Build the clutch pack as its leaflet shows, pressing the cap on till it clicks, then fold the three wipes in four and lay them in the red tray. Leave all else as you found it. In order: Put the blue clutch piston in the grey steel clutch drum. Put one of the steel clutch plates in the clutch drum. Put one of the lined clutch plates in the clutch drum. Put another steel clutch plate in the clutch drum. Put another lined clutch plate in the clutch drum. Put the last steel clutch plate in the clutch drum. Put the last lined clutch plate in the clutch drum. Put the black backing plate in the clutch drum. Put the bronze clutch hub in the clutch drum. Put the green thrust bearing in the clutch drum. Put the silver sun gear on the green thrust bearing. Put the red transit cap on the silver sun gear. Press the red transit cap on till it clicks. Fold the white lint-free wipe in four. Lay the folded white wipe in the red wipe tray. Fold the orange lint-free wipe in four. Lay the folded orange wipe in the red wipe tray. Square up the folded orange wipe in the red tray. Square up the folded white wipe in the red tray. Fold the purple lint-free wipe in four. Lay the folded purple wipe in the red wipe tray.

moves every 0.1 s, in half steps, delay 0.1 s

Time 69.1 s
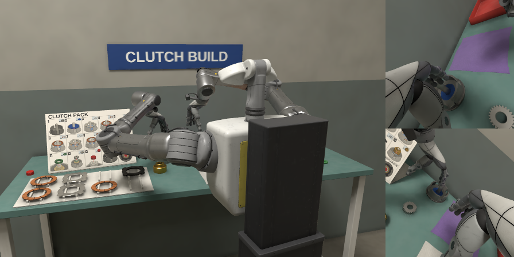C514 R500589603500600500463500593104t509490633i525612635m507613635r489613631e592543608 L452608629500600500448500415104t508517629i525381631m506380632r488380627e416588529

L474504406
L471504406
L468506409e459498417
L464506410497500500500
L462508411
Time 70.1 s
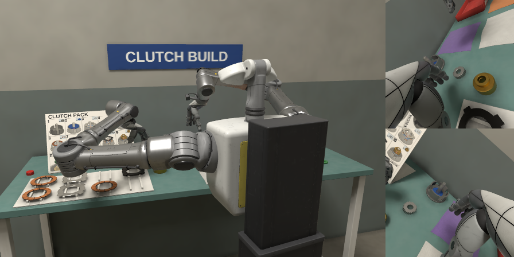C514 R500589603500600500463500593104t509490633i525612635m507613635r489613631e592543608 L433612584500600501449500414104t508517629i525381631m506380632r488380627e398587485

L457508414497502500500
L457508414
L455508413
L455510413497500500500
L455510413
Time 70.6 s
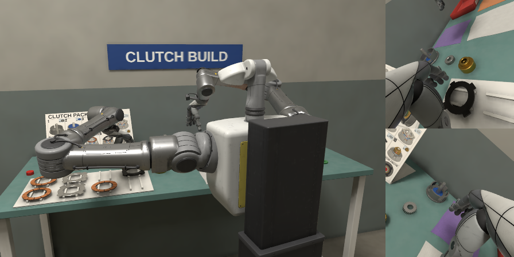C514 R500589603500600500463500593104t509490633i525612635m507613635r489613631e592543608 L419615559500600500448500415104t508517629i525381631m506380632r488380627e399573452

L455508416e533396424
L464506424497500500500e548348454
L473506437e561320497
L474508444e555362514
L473522446499500501500
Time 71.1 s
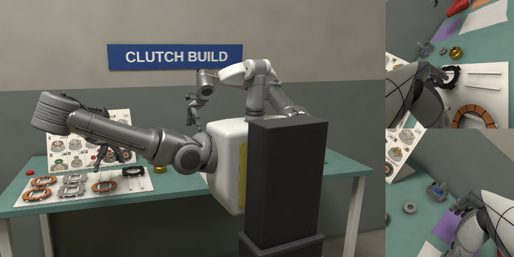C514 R500589603500600500463500593104t509490633i525612635m507613635r489613631e592543608 L410618541500600499448499415104t508517629i525381631m506380632r488380627e412534443

L477542450
L485550467
L496544487
L503530497
L507518499
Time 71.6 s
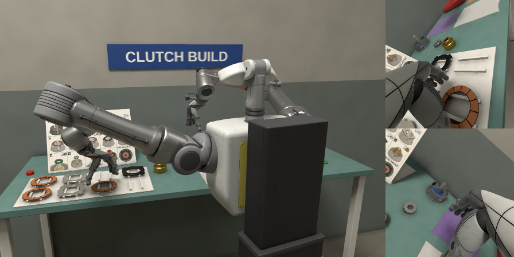C514 R500589603500600500463500593104t509490633i525612635m507613635r489613631e592543608 L406628535500600498448499415104t508517629i525381631m506380632r488380627e412534443

L506506497
hold
hold
hold
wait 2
L503498500
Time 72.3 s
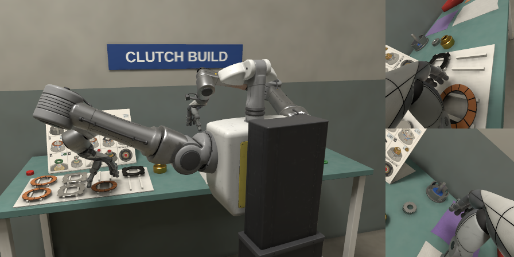C514 R500589603500600500463500593104t509490633i525612635m507613635r489613631e592543608 L406630535499600498448498415104t508517629i525381631m506380632r488380627e411536443

L504498502
hold
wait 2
Li501497500r498495499
hold
Li501496499r498495499
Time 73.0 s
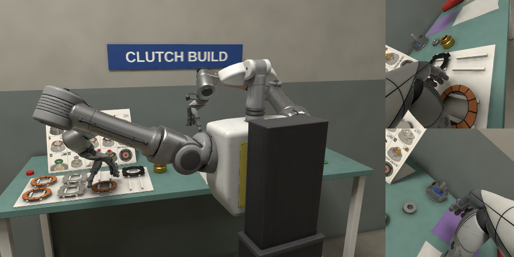C514 R500589603500600500463500593104t509490633i525612635m507613635r489613631e592543608 L406630535500600498448498415104t508517629i525380631m506380632r488379627e411537443

Li501494497r499496499
Li501493497r500496499
Lr500496499
Lr500496499
Li500499500r500497499
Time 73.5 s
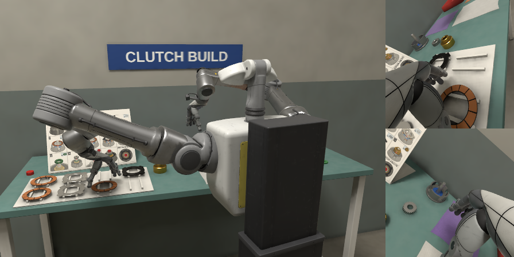C514 R500589603500600500463500593104t509490633i525612635m507613635r489613631e592543608 L406630535499600498448498415104t508517629i526370627m506380632r486368625e411537443

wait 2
L503498497
L503502497i500498499
L503506497
L500510497
L500514497
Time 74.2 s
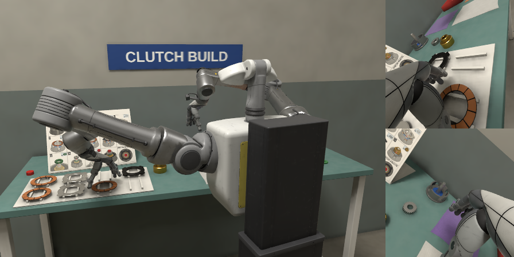C514 R500589603500600500463500593104t509490633i525612635m507613635r489613631e592543608 L406632535500600498448498415104t508517629i526370627m506380632r486368624e410538443

L503516497
L503516497
L503512497
L503508497
hold
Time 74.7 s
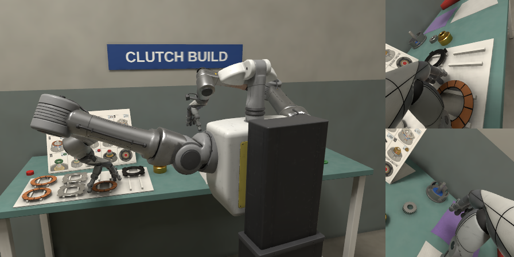C514 R500589603500600500463500593104t509490633i525612635m507613635r489613631e592543608 L406636535500600498448498415104t508517629i526370627m506380632r486368624e408543442

L503500497
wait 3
Lt500498502m500511502
Lt501488505m501512502
Lt501496502m501512502
Lt502489503m500507502
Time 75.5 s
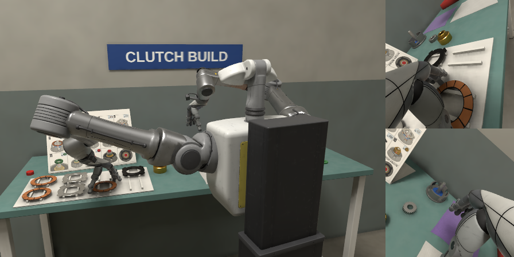C514 R500589603500600500463500593104t509490633i525612635m507613635r489613631e592543608 L406637535499600498448498415104t509511632i526370627m507390634r486368624e408543442

Lt503481505m500511501
Lt503478505m500510501
Lt503481504m501512500
Lt501491501m500511500
hold
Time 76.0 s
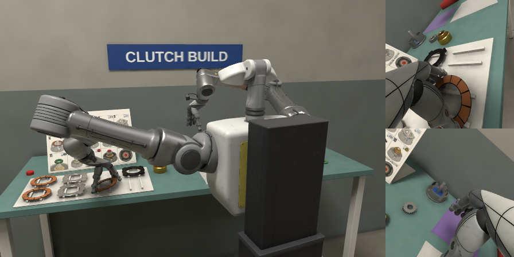C514 R500589603500600500463500593104t509490633i525612635m507613635r489613631e592543608 L406637535499600498448498415102t510501635i526370627m508395634r486368624e408543442

hold
L501496499
L501492499t502491502
L503488497
L502486496
L502482496
L503480497
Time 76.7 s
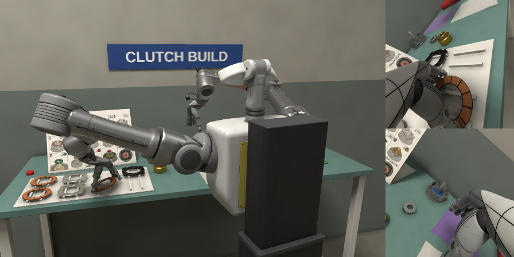C514 R500589603500600500463500593104t509490633i525612635m507613635r489613631e592543608 L406635535499600498448498415096t511497636i526370627m508399635r486368624e409540442

L501478499t501496501
L501478499m500503500
L503482497
L503486497m500502500
L503490497
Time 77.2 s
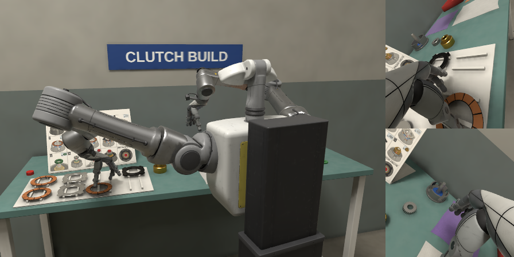C514 R500589603500600500463500593104t509490633i525612635m507613635r489613631e592543608 L406630535499600498448498415087t511491637i526370627m507406635r486368624e411536443

L503492497
hold
L501496499
hold
hold
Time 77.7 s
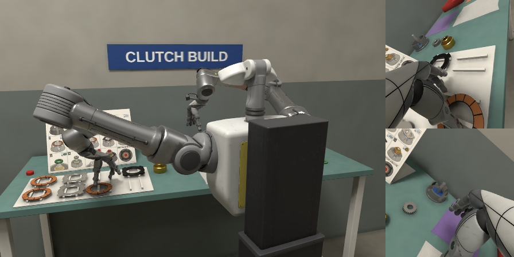C514 R500589603500600500463500593104t509490633i525612635m507613635r489613631e592543608 L406629535499600498448498415086t511491637i526370627m507407635r486368624e411536443

L503498497500498500500t498513497i498521509m499484501r503520507
Lt497519496i498518509m499481501r503518507
L502498496501496501500t497520494i499510504m499481498r502511503
L500498494501492501500t498516494i500496497m500487496r500497497
L500496494500488500500i500494496m500492496
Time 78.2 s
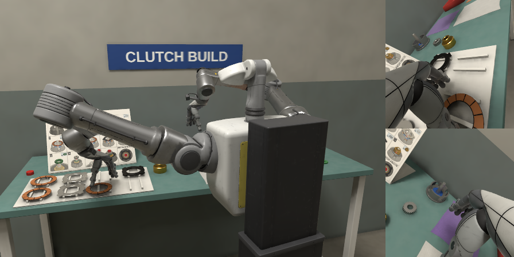C514 R500589603500600500463500593104t509490633i525612635m507613635r489613631e592543608 L406629535499600498449498414104t509508634i525387635m506389635r489385631e411535443

L500498494500486500500i500493496r500496498
L499500493500486500500i500495497e508480509
L499500493500484500500i500495497m500499500
L499500493501482501500i501496497
L499498493501482501500i501496497
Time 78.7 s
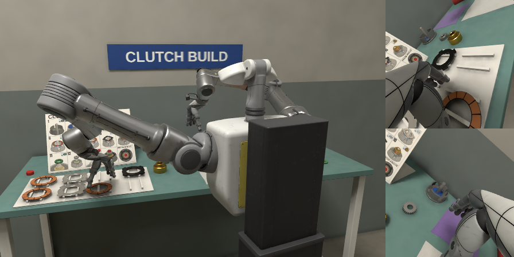C514 R500589603500600500463500593104t509490633i525612635m507613635r489613631e592543608 L405630534500600498461498408104t508517629i524385634m506381631r489380627e414529444

L499498493500484500500i501496497
L499500493500484500500i500496497
L497500494500484500500i500496497e506492503
L500500494503484500500i500496497
L500498494503484500500i500495497
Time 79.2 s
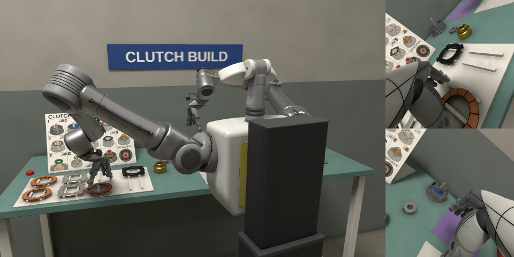C514 R500589603500600500463500593104t509490633i525612635m507613635r489613631e592543608 L404630533500600499477499403104t508517629i524385634m506380632r489380627e418523446

L499498493500486500500i500495497
L499498496500488500500i500496497
L500498497501490501500i501496497
L500498497i501496497
L502498496500498500500i501496497
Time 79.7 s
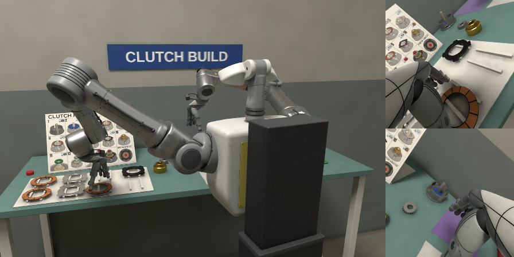C514 R500589603500600500463500593104t509490633i525612635m507613635r489613631e592543608 L403630532500600500489500401104t508517629i524385634m506380632r489380627e420519449

L502498496500498500500i500496497
Li500496497
Li500496497
L503496500i500496497
Li501497499r498497499
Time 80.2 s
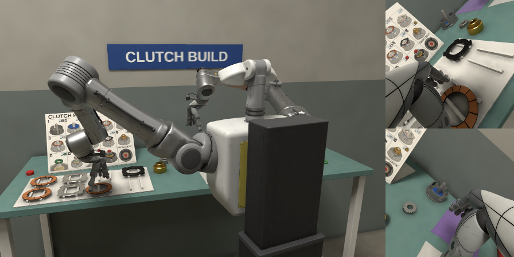C514 R500589603500600500463500593104t509490633i525612635m507613635r489613631e592543608 L403631532500600500490500401104t508517629i524385634m506380632r489380627e421519449

Lr497494498
Lr497494498
Li500497499r498494497
Li500497499r499494497
Lr500494497
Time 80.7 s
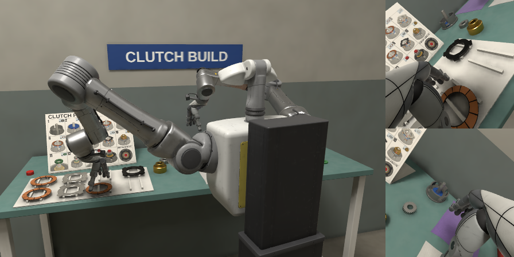C514 R500589603500600500463500593104t509490633i525612635m507613635r489613631e592543608 L403631532500600500490500401104t508517629i525381632m506380632r485371624e421519449

Li500497499
Li500497499r500497499
Li500497499
Lr500498499
Li501497499r500498499
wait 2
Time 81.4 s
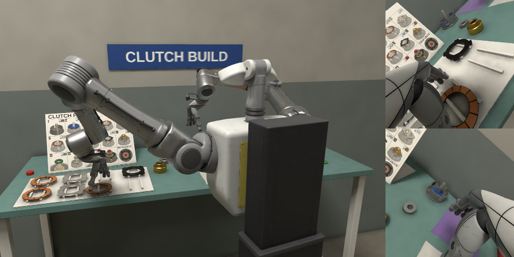C514 R500589603500600500463500593104t509490633i525612635m507613635r489613631e592543608 L403631532500600500490500401104t508517629i526376630m506380632r485365621e421519449

Li500497499r500499500
Li500497498e492512488
Lr500499500e488522479
L503498497i500497499r500498499e488526476
Li500497499e488528476
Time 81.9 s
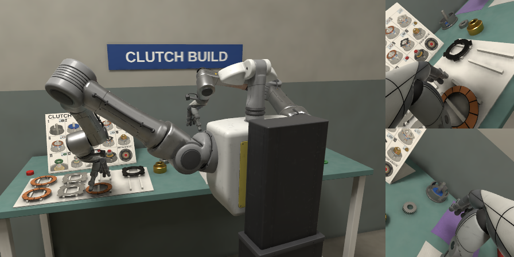C514 R500589603500600500463500593104t509490633i525612635m507613635r489613631e592543608 L403631532500600500490500401104t508517629i526375629m506380632r485363621e419522445

Li500497499r500498499e486530474
Li500497499e486532474
Lr500498499e486534474
Le486536474
Li500497499e486534477
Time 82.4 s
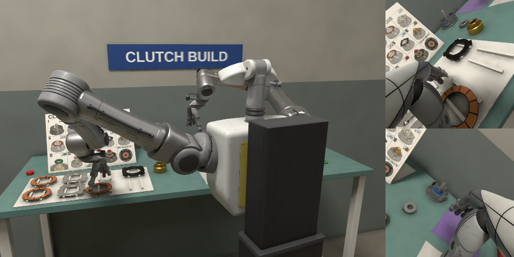C514 R500589603500600500463500593104t509490633i525612635m507613635r489613631e592543608 L403631532500600500490500401104t508517629i526371627m506380632r485360619e417529438

Le489532480
Le491530481
Li501495497e490530484
Li501494496e490528487
Le492526488
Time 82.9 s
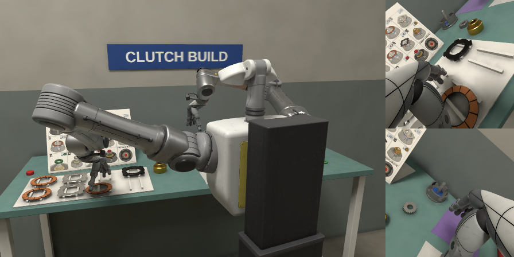C514 R500589603500600500463500593104t509490633i525612635m507613635r489613631e592543608 L403631532500600500490500401104t508517629i527365623m506380632r485359619e415536432

Li500497498e492524491
Li500497498e493524493
Li500498498e493522493
Li500498498e495522491
Le494522494
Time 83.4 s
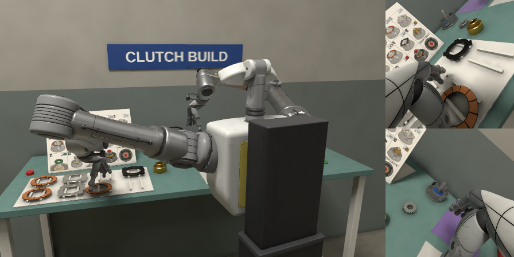C514 R500589603500600500463500593104t509490633i525612635m507613635r489613631e592543608 L403630532500600500490500401104t508517629i527363622m506380632r485359619e414542429

Li500497498e494522494
Le496518493
Le496520493
Li500498498e494526497
Li500498498e496524493
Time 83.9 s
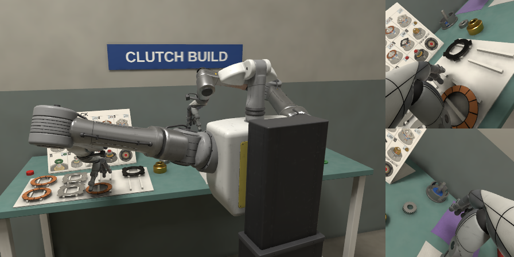C514 R500589603500600500463500593104t509490633i525612635m507613635r489613631e592543608 L403631532500600500490500401104t508517629i527360620m506380632r485359619e413548427

Le496524496
Li501497498
hold
hold
Li500498498
